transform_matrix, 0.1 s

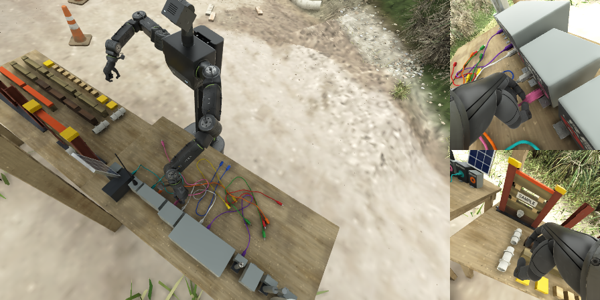R 383 -350 173, -2 26 -97, 100 8 0, 15, tips 14 20 91, 14 59 92, 6 37 62, -8 34 56, -18 33 50. L 592 506 35, 29 -10 -95, 18 -97 15, 0, tips 12 -32 90, 16 -46 92, 6 -38 53, -8 -36 47, -18 -35 43. Base. Camera 756 871 1182, -43 -31 -85, -69 72 9
right matrix: -0.076 0.997 -0.016 0.383 0.963 0.078 0.257 -0.350 0.258 0.004 -0.966 0.173; gripper: 0.015; thumb: 0.014 0.020 0.091; index: 0.014 0.059 0.092; middle: 0.006 0.037 0.062; ring: -0.008 0.034 0.056; little: -0.018 0.033 0.050
left matrix: 0.942 0.175 0.286 0.592 0.210 -0.973 -0.097 0.506 0.261 0.151 -0.953 0.035; gripper: 0.000; thumb: 0.012 -0.032 0.090; index: 0.016 -0.046 0.092; middle: 0.006 -0.038 0.053; ring: -0.008 -0.036 0.047; little: -0.018 -0.035 0.043
base: 0.000 0.000 0.000

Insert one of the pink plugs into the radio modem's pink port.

right matrix: -0.075 0.997 -0.019 0.385 0.963 0.078 0.257 -0.350 0.258 0.001 -0.966 0.172; index: 0.014 0.059 0.091; ring: -0.008 0.034 0.055; little: -0.017 0.033 0.050
left matrix: 0.944 0.167 0.286 0.605 0.203 -0.974 -0.101 0.503 0.262 0.153 -0.953 0.036; thumb: 0.017 -0.048 0.081; index: 0.019 -0.030 0.081; little: -0.018 -0.034 0.044
